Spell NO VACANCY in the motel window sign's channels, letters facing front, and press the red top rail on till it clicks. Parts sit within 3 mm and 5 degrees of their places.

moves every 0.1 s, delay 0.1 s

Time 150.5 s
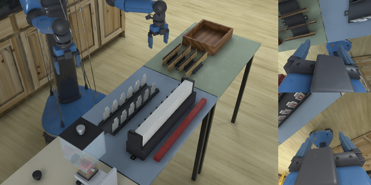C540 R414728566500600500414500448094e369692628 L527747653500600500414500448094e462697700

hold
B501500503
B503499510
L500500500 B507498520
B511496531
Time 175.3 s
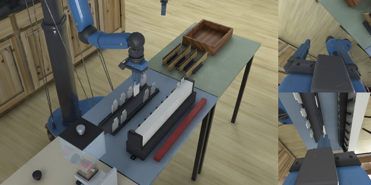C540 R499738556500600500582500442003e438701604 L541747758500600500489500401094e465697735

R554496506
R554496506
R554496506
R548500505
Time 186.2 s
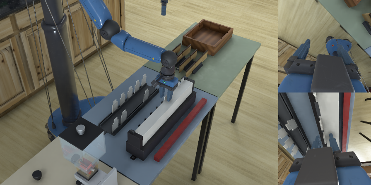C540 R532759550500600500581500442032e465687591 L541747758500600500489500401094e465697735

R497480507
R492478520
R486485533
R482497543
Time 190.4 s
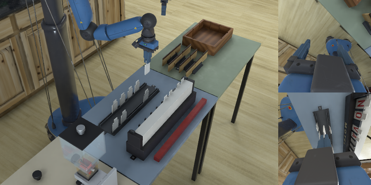C540 R511737593500600501581501442003e438702613 L541747758500600500489500401094e465697735

R514498446
R515497446
R515497446
R514497446
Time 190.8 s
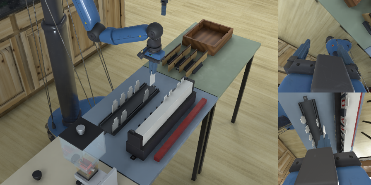C540 R517736569499600501581501442003e449698603 L541747758500600500489500401094e465697735

R514497446
R513501453
R510508464
R506511478
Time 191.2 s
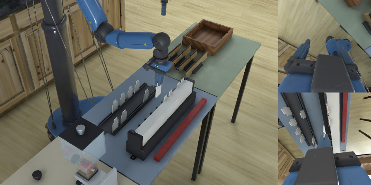C540 R523735546499600501581501442003e459691591 L541747758500600500489500401094e465697735

R503510492
R501506499
hold
hold
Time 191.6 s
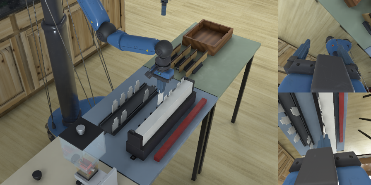C540 R525739541500600500581500442003e461688588 L541747758500600500489500401094e465697735

hold
hold
R500504500
R500508500
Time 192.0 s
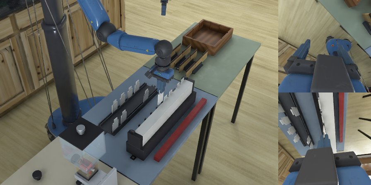C540 R525740541500600500581500442003e461688588 L541747758500600500489500401094e465697735

R500511500
R500514500
R500521500
R500529500
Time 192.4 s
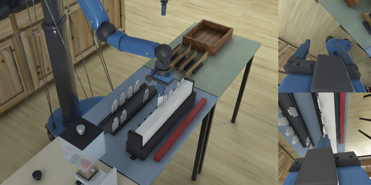C540 R525746541500600500581500442003e461688588 L541747758500600500489500401094e465697735

R500530500
R500525500
R500516500
R500509500
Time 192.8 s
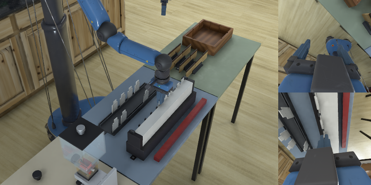C540 R525758541500600500581500442003e461688588 L541747758500600500489500401094e465697735

hold
hold
hold
hold
R499500500500500500529
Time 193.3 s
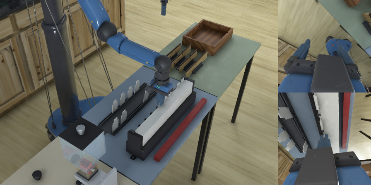C540 R525759541500600500581500442003e462688587 L541747758500600500489500401094e465697735

hold
hold
hold
R500500500
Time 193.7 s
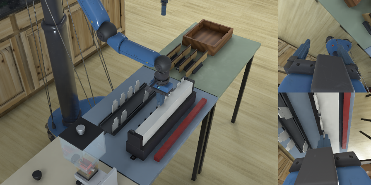C540 R525759541500600500581500442010e461688588 L541747758500600500489500401094e465697735

hold
hold
hold
R500495500
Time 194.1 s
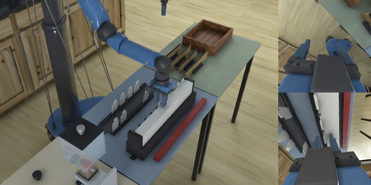C540 R525759541500600500581500442032e461688587 L541747758500600500489500401094e465697735

R500486500
R493480505
R481479513
R470486520
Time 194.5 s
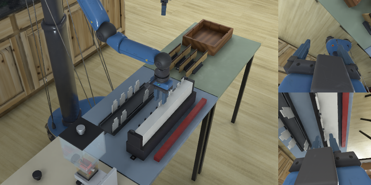C540 R524754541500600500581500442032e460689589 L542747758500600500489500401094e465697735

R461498526
R457507529
R456510530
R456510529
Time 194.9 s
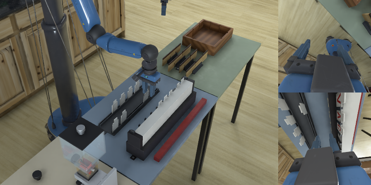C540 R509752552500600499581500442032e445699600 L541747758500600500489500401094e465697735

R457509529
R458510529
R458511529
R463518525
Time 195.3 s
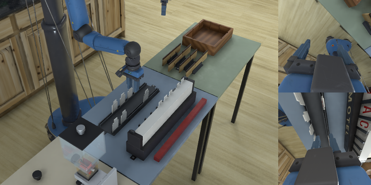C540 R490756565500600500581500442032e426704613 L541747758500600500489500401094e465697735

R472529519
R483534511
R493533505
R499526501
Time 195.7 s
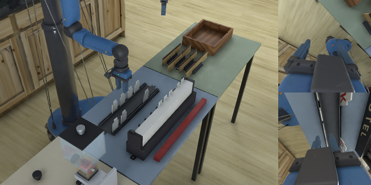C540 R477767573500600500581500442032e414704622 L541747758500600500489500401094e465697735

R500515500
R500506499
hold
hold
